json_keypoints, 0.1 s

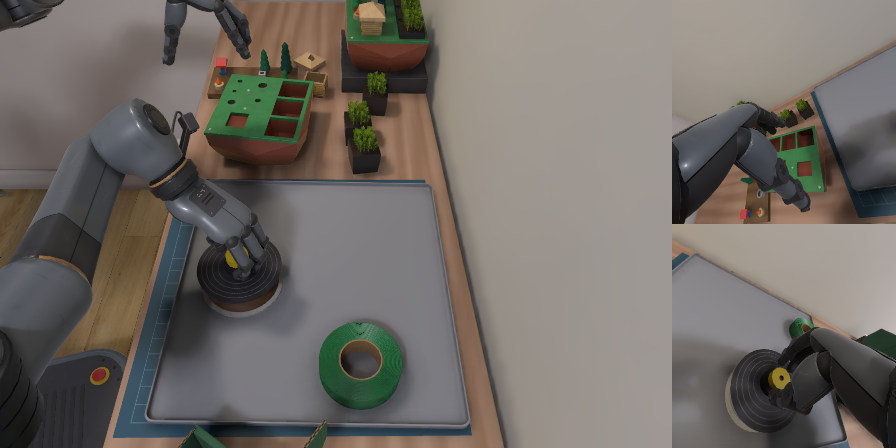R 553 -79 85, -1 0 -100, 74 -67 0, 38, tips 17 20 123, 26 75 124, 6 74 124, -15 71 121. L 571 198 251, 0 0 -100, -100 0 0, 96, tips 17 13 122, 29 -106 123, 6 -107 125, -18 -107 121. Camera 565 -545 670, 19 62 -76, 96 -28 2
{"right": {"points": [553.7, -78.9, 205.3, 531.3, -59.7, 85.4, 574.4, -98.3, 85.1], "thumb": [17.0, 20.3, 123.1], "index": [26.1, 74.9, 124.5], "middle": [5.6, 74.3, 124.2], "ring": [-14.8, 71.4, 121.2]}, "left": {"points": [571.3, 197.8, 370.7, 513.1, 197.7, 250.8, 629.1, 197.7, 250.6], "thumb": [17.0, 12.7, 122.0], "index": [29.1, -106.0, 123.5], "middle": [5.6, -106.9, 124.6], "ring": [-18.0, -107.0, 121.0]}}

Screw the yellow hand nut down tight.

{"right": {"points": [553.2, -80.7, 205.1, 522.0, -71.6, 85.4, 582.1, -88.7, 84.8], "thumb": [17.0, 17.0, 123.0], "index": [25.9, 75.9, 124.4], "middle": [5.6, 75.9, 124.1], "ring": [-15.3, 77.2, 121.1]}, "left": {"points": [571.3, 197.4, 370.6, 513.2, 197.3, 250.7, 629.2, 197.4, 250.5]}}
